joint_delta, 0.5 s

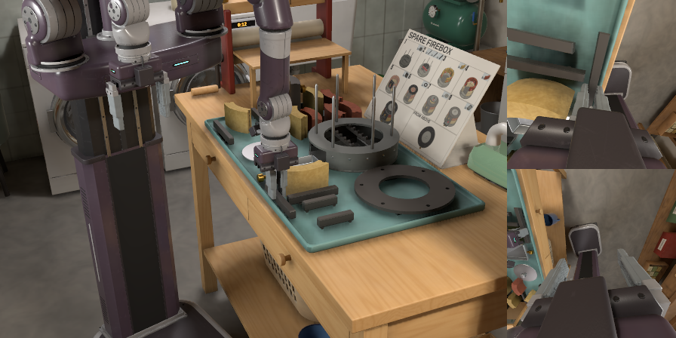R joints -13 10 17 129 0 24 13, 327 -126 303, 0 0 -100, 0 -100 0, 94. L joints -2 58 28 97 2 -3 -14, 374 179 40, 0 0 -100, -24 -97 0, 15. Torso joints 916. Base. Camera 1486 -644 792, -74 50 -45, 58 81 -4

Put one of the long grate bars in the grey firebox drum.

R500508486509500497501500 L501355553545491543528485
